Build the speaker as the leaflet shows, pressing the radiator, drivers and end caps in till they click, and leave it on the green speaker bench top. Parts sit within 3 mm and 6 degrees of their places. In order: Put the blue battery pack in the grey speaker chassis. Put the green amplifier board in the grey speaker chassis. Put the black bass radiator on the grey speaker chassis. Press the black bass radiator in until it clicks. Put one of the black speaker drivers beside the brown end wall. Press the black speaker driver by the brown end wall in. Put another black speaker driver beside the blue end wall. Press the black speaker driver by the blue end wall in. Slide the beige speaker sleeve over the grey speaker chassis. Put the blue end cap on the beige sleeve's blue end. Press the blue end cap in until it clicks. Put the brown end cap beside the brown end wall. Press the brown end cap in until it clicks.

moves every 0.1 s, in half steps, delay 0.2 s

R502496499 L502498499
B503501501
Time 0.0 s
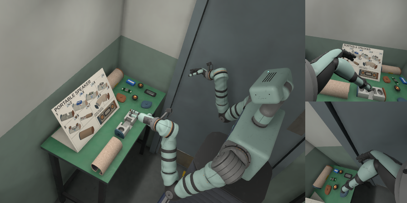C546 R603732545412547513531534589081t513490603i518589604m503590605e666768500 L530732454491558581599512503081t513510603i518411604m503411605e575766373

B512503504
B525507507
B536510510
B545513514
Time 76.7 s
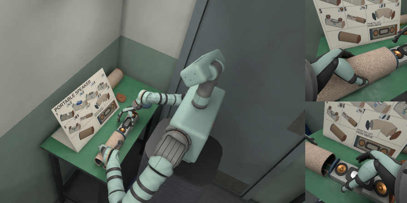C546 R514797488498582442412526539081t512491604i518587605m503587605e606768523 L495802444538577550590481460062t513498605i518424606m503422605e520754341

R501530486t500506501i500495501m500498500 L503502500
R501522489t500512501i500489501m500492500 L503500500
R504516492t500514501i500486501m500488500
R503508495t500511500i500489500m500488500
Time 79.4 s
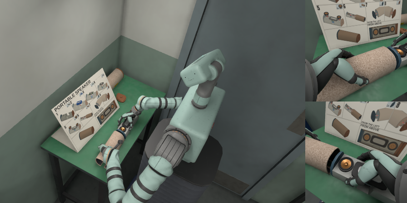C546 R514805484497579439411526538055t512507604i517574605m503575605e609770520 L496804445539577551590480461062t514498605i517424606m503423605e520755343

L509496514
L507496512
R502496499t503521498i499484499m500494500 L509498514
L510498515
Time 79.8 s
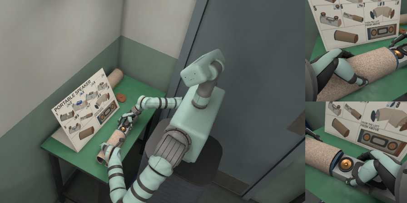C546 R514805484497579439411526538055t511507604i518574605m504575605e609770520 L497804448539577551590480461062t512498605i517424606m504423605e521757345

Rt503519498i499485499 L510496518
L511496520
Rt503521498i500484499 L512498521
L510498518
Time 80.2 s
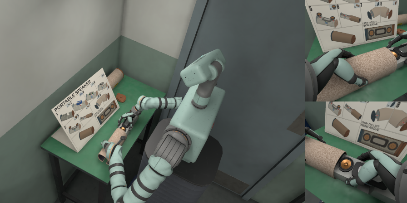C546 R514805484497579439411526538055t511507605i517574605m503575605e608770520 L499804452539577551590480461062t512498605i518424606m504423605e521759348

hold
Rt503523497i500483499m500493499 Lt504472497m500510499
Rt503526496i499481499m500492499
Rt503527496i499480499
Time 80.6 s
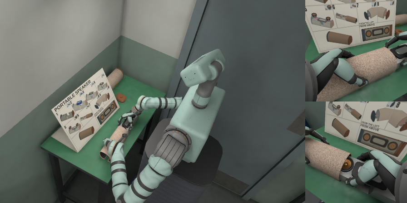C546 R514805484497579439411526538055t512507605i518574605m503575605e609770520 L500804455539577551590480461062t512498605i518424606m504423605e522761351

R502498499t502514499i500490500m500496500 L503496500
Rt500499500i501500500m501500500
Rt500499500i500501500m500501500
Rt500499500i500502500m500502500
Rt500499500i500502500m500502500
Rt500498500i500502500m500503500
Rt500490500i500507500m500508500
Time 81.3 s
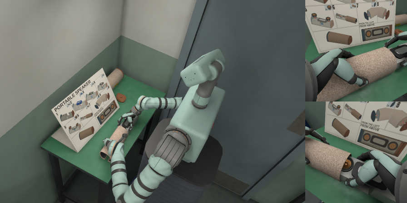C546 R514806484497579439411526538060t512504605i518577605m503577605e608770520 L500804455539577551590480461062t513498605i518424606m504423605e522761351

Rt501489500i500508500m500509500
Rm500506500
hold
hold
hold
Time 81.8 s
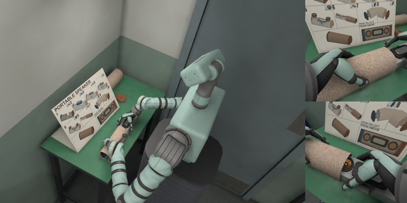C546 R514806484497579439411526538079t512494605i518586605m503585606e609770520 L500804455539577551590480461062t513498605i518424606m504423605e522761351

R502484506
R503460516
R504442527498500501500t500506500i500496500m500495500
R509436536498502504500t500511500i500491500m500490500
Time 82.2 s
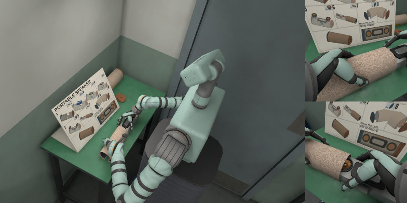C546 R514803485497579439411526538080t513493604i518586605m503585606e609770521 L500804455539577551590480461062t513498605i518424606m504423605e522761351

R521440550496504511500t500512500i500490500m500489500
R536452569492506519500t500510500i500490500m500489500
R546468584489508525500t500511500i500490500m500488500e592472520
R549488591487510529500t500512500i500490500m500488500
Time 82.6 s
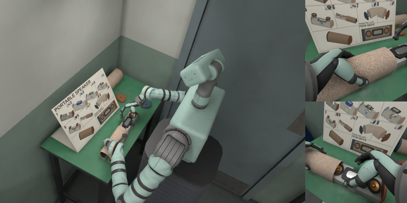C546 R517791495491578438410521539059t513504605i518576606m503575606e612766528 L500804455539577551590480461062t513498605i518424606m504423605e522761351

R550516589487510529500t500511500i500490500m500488500
R543544581489510525500t500508500i500495500m500494500
R533562566491508520500t500503500i500494500m500496500e541492487
R523572543494508515500t500504499i500495499m500497499e517510476
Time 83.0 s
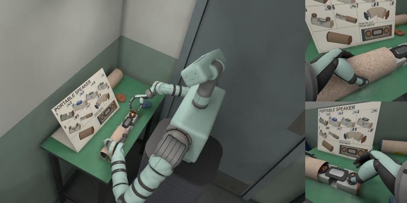C546 R527791514472568432410507544033t513517605i518564606m503561606e632759531 L501804455539577551590480461062t513498605i517424605m504423605e522761351

R511570517498506510500t501519494i500485496m500492497
R500554490t500501500i500498500m500499500
R495534481i500502501m500502501
hold
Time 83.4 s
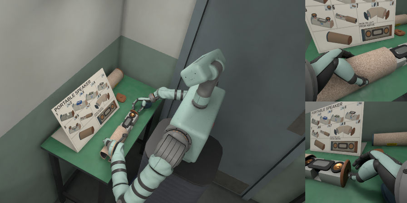C546 R530806521462561431412500548014t513528602i518553604m503555604e636760527 L501804455539577551590480461062t513498605i517424605m504423605e522761351

hold
Rt500498500
hold
hold
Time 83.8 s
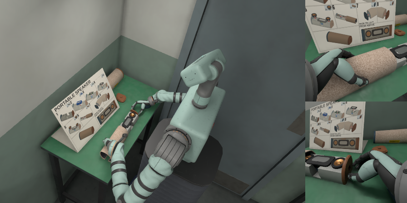C546 R529809520462562431412500548025t513521605i518558606m503559606e635762525 L501804455539577551590480461062t513498605i517424605m504423605e522761352

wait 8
R493492482 L506498513
R486488465498500501500 L512498527
R484488459 L515496531
R480492454 L519498536
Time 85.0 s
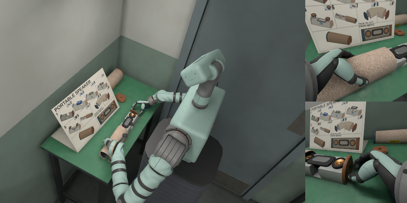C546 R529808518463562431412500548026t512520604i517558606m503559606e635762524 L501804457539577551590480461062t513498605i517424605m504423605e522762353

R482496456i501500500 L518500534
R483496457 L518500534t504472498i500516500m500509500
R483496460 L518498534
R484496462t502500501 L517496533
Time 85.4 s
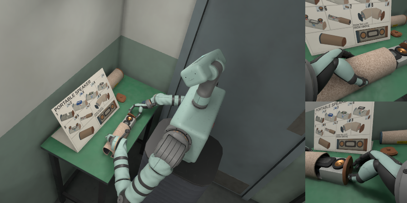C546 R525807509462561431412500548026t512520604i518558606m503559606e633765521 L504804463539577551590480461062t512498604i517424605m504423605e524765359

R488496466 L513496528
R491498474 L509496521i500518499m500511499
R493498479 L508496516
R494498484t501499500 L507498512
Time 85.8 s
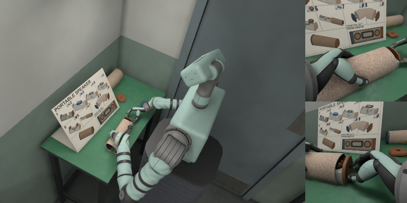C546 R521807501462561431412500548026t512520605i518558606m503559606e631768515 L507804470539577551590480461062t513498605i517424606m503422605e525768365

hold
Rt501499499
hold
R502496499t499500500
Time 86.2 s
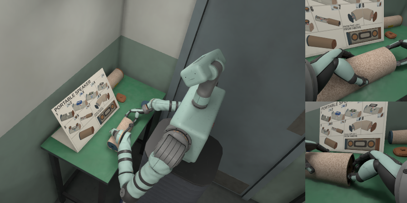C546 R520807498462561431412500548026t513520605i518558606m503559606e629769512 L508804473539577551590480461062t513498605i517424605m503423605e526769368

Rt499500500 L502496499
Rt499498500i500502500m500502500 Lt501479499i500513500m500507500
R502498506 Lt500493500i500504500m500502500
R507498512 Lt500501500i500499500m500499500
Lt500501500i500499500m500499500
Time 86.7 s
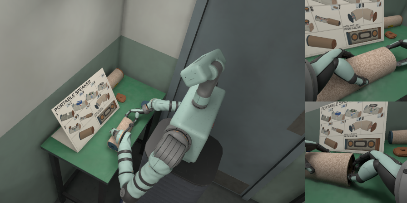C546 R520807498462561430412500548028t513519604i518559606m503560606e630769512 L508804473539577551590480461062t513498605i517424605m503423605e526769368

R503496503 Lt500502500i500498500m500498500
Lt500502500i500498500m500498500
Lt500505500i500495500m500495500
Lt500509499i500490499m500490500
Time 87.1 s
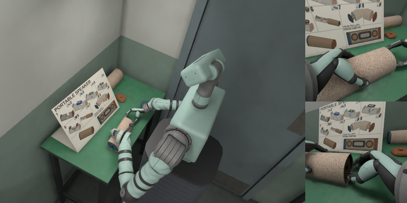C546 R521807500462561431412500548030t513518604i518560606m503561606e630769514 L508804473539577551590480461067t513501604i517422605m503421605e526769368

hold
hold
Li501499500
hold
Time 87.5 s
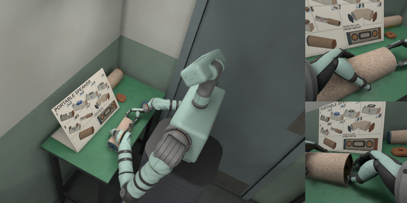C546 R521807500462561431412500548030t513518604i518560606m503561606e630769514 L508804473539577551590480461081t513509604i517411604m503411606e526769368

R505484512504500502500 L495478491e488492492
R510468531511500504500 L488454482e479486484
R508460548529500507500 L483442473499500506500e478484477
R504458559547498510500 L478440464499500511500
R501458564557496513500e511494504 L468450446493502524500
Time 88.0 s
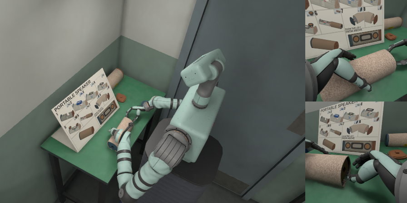C546 R522804503461563433412497548030t513518604i518560606m503561606e632767516 L507799471539577551590480461081t513510603i518411604m503411606e524767366

R501460567561496514500 L457464429488504539500
R501460567563496513500 L454472419485506548500
R499460565563496510500 L453476414482506551500
R499462565562496509500 L452478413481506552500
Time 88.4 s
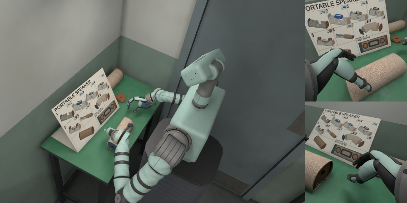C546 R522796519456581462413471539030t513518604i518560606m503561606e634766517 L499789460524585546592495461081t513510603i518411604m503411606e520762357

R499462565562494506500 L453480414480508551500e500452428
R499462565561494504500 L453480417480508548500e500446430
R500466562559496503500 L452482420480506548500e506448438
R501472551551496502500 L460484432482504541500
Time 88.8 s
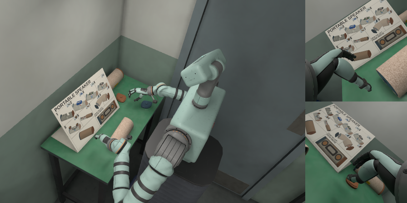C546 R522788535451587501414451516030t513518604i518560606m503561606e635763522 L487785440491594533586525454081t513510603i518411604m503411606e520753341

R501478538537498501500 L472488448484504531500
R501486523521500501500 L486492470491502518500
L494496489498500507500
L499498498
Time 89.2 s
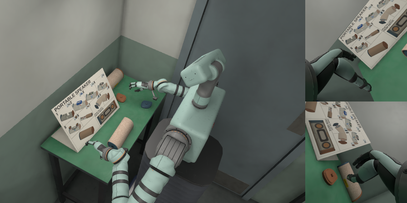C546 R521782547449580532415448494030t513518604i518560606m503561606e636761526 L477781425463591521573542446081t513510603i518411604m503411606e522743329

hold
hold
B500505499
B499516498
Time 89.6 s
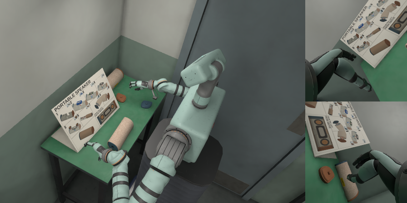C546 R521781549449579535415448492030t513518604i518560606m503561606e635761526 L476781423461590520572544446081t513510603i518411604m503411606e523743328

B499529496
B499541495
B498550494
B498557492
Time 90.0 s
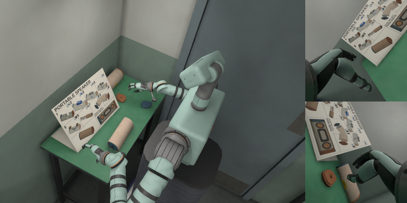C546 R519782542449579534415448493030t513518604i518560606m503561606e633761519 L473781417461590520571544445081t513510603i518411604m503411606e519743323

B498561491
B498561492
B498559493
B498554493
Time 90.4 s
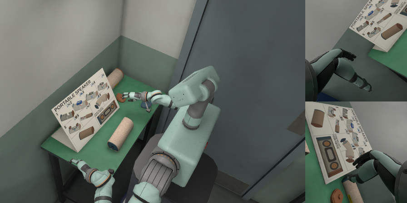C546 R511781519450579536414448495030t513518604i518560606m503561606e625761496 L462781395461590522570544443081t513510603i518411604m503411606e507743302

B498546494
B499536495
B499524497
B500511498
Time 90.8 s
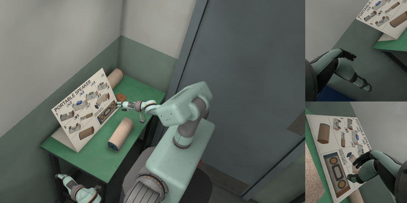C546 R503781499451579537414449497030t513518604i518560606m503561606e617761473 L451781376462590523569544442081t513510603i518411604m503411606e494743282

hold
hold
hold
hold
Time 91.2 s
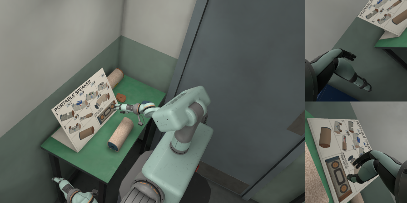C546 R502781497451579537414448497030t513518604i518560606m503561606e615761467 L450781374462590523568544442081t513510603i518411604m503411606e490743277

hold
hold
hold
hold
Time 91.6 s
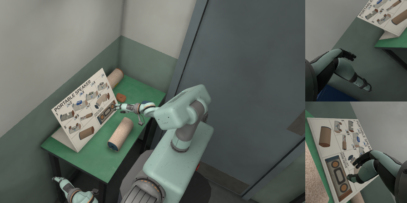C546 R502781496451579537414448497030t513518604i518560606m503561606e614761467 L450781374462590523568544442081t513510603i518411604m503411606e490743277

R519506518502506493500t500499500i500501500m500501500
R537514534505514485500t500493500i500507500m500507500
R549520547509520478500t500488500i500512500m500512500
R556526555511524474500t500484500i500516500m500516500
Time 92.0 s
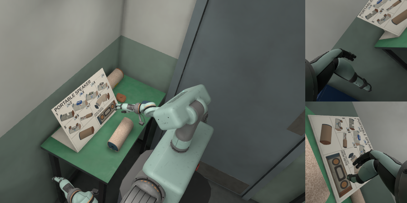C546 R504783499456580540412452500031t513517604i518561606m503561606e615761467 L450781374462590523568544442081t513510603i518411604m503411606e490743277

R561528558512526472500t500482500i500518500m500518500
R563530559515526472500t500482499i500518499m500518500
R563532562517526474500m500512499
R563530562518526475500
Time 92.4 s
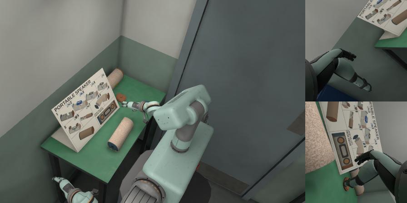C546 R518789512480583552406469512070t513499605i518581606m503580606e617761464 L450781374462590523568544442081t513510603i518411604m503411606e490743277

R563530562519526474500
R563532559519526474500
R560530559522524477500
R557530556522522477500
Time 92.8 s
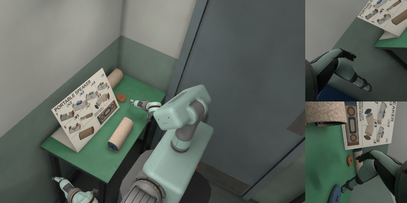C546 R532796526506576564405485528081t513490603i518588605m503589605e617763460 L450781374462590523568544442081t513510603i518411604m503411606e490743277

R546524544518518481500
R534516531513512488500
R518508516507506493500
R504500504503502497500
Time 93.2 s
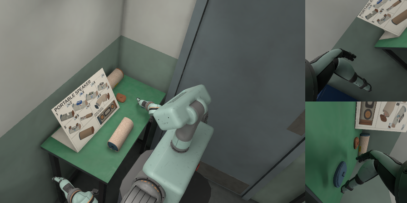C546 R544802537527564572408494540081t513490603i518588605m503589605e614766456 L450781374462590523568544442081t513510603i518411604m503411606e490743277

hold
hold
R500498500
hold
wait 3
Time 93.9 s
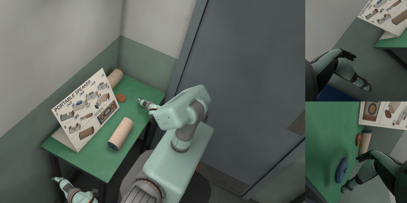C546 R546803539529562573409495541081t513490603i518588605m503589605e613767456 L450781374462590523568544442081t513510603i518411604m503411606e490743277

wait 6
R504512507
R508528517503500500500
R508530520
R505526517t500507501i500497500m500497500
R505520512t500509501i500491500m500491500
